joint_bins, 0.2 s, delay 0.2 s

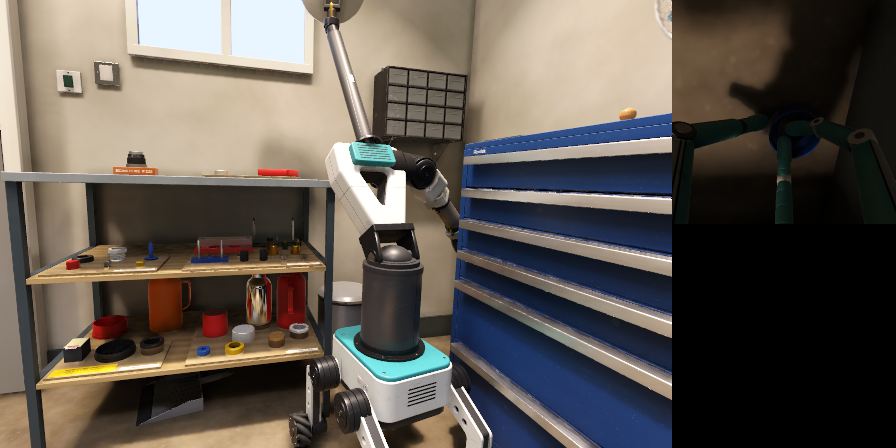R joints 44 52 -128 33 -128 -15 9, 94 -679 30, -5 -16 -99, -56 -81 17, 16, tips 0 -25 200, 8 4 200, -8 5 199. Torso joints 10. Base. Camera -744 520 849, 90 -42 -13, -42 -91 3

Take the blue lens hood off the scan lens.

126 124 126 122 126 126 134 22 128 128 128 128 128 128 128 128 128 128 128 128 128
